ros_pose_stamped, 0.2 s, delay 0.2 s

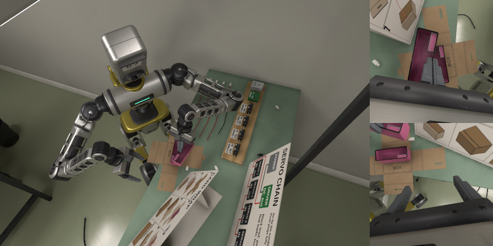R 345 -143 134, 25 44 -86, 87 -49 0, 93. L 340 64 119, 19 -34 -92, -87 -49 0, 1. Base. Camera 788 -74 1015, -52 21 -83, 47 88 -7
right_pose: {position: {x: 0.3453, y: -0.1434, z: 0.1342}, orientation: {x: -0.835, y: -0.486, z: -0.225, w: 0.131}}
right_gripper: {position: 0.0933}
left_pose: {position: {x: 0.3400, y: 0.0643, z: 0.1188}, orientation: {x: 0.846, y: -0.495, z: 0.173, w: 0.100}}
left_gripper: {position: 0.0006}
base: {forward: 0.0000, left: 0.0000, turn_left: 0.000}

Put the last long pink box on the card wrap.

right_pose: {position: {x: 0.3453, y: -0.1421, z: 0.1341}, orientation: {x: -0.835, y: -0.486, z: -0.225, w: 0.130}}
left_pose: {position: {x: 0.3392, y: 0.0659, z: 0.1188}, orientation: {x: 0.848, y: -0.491, z: 0.174, w: 0.099}}
left_gripper: {position: 0.0000}
base: {forward: 0.0000, left: 0.0000, turn_left: 0.202}
